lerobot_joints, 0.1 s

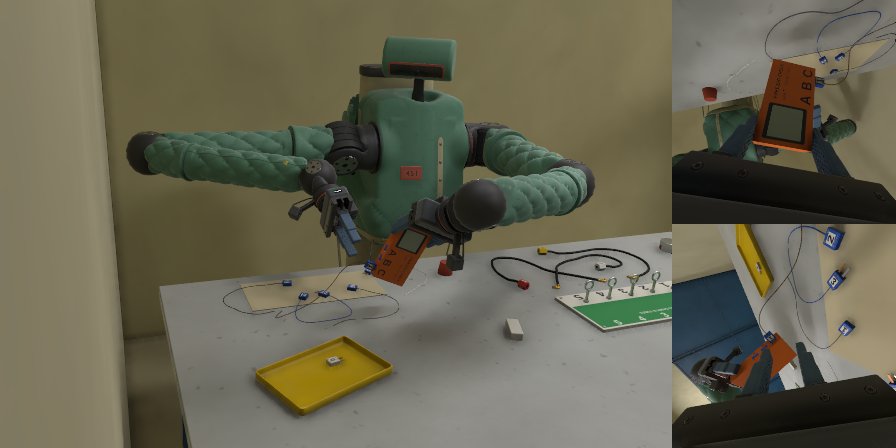R joints -35 91 38 142 42 -50 -23, 634 -378 113, 87 17 -47, -48 2 -88, 34. L joints 93 -6 -81 52 -36 111 57, 741 -289 170, -81 -19 -55, -6 -91 40, 70. Torso joints 464. Camera 1793 -762 592, -90 27 -34, 27 96 4
{"right_j1.pos": -34.9, "right_j2.pos": 91.4, "right_j3.pos": 38.0, "right_j4.pos": 142.0, "right_j5.pos": 42.0, "right_j6.pos": -49.7, "right_j7.pos": -22.6, "right_grip.pos": 31, "left_j1.pos": 92.7, "left_j2.pos": -5.5, "left_j3.pos": -81.4, "left_j4.pos": 51.9, "left_j5.pos": -36.0, "left_j6.pos": 110.5, "left_j7.pos": 57.0, "left_grip.pos": 63, "t1.pos": 464.0}

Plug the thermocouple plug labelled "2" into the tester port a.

{"right_j1.pos": -34.5, "right_j2.pos": 95.2, "right_j3.pos": 38.4, "right_j4.pos": 142.7, "right_j5.pos": 48.0, "right_j6.pos": -55.2, "right_j7.pos": -5.0, "right_grip.pos": 31, "left_j1.pos": 94.3, "left_j2.pos": -1.8, "left_j3.pos": -80.5, "left_j4.pos": 58.6, "left_j5.pos": -44.6, "left_j6.pos": 102.0, "left_j7.pos": 46.8, "left_grip.pos": 54, "t1.pos": 464.0}
